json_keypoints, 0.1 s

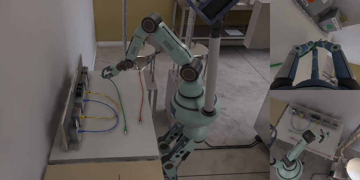R 531 -299 918, 72 -31 -62, -3 -91 42, 14, tips 0 -12 150, 13 8 147, -15 9 149. Base. Camera 437 1266 1856, -7 -82 -57, -100 7 2
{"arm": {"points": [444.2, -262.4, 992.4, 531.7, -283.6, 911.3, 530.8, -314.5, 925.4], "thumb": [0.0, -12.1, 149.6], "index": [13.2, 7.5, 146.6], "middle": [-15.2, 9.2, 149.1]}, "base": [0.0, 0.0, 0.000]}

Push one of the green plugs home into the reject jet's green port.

{"arm": {"points": [462.6, -295.3, 994.5, 552.7, -307.3, 915.5, 555.2, -325.4, 923.6], "thumb": [0.0, -7.8, 147.5], "index": [13.1, 7.5, 146.7], "middle": [-10.6, 4.3, 146.8]}, "base": [0.1, 0.0, 0.000]}
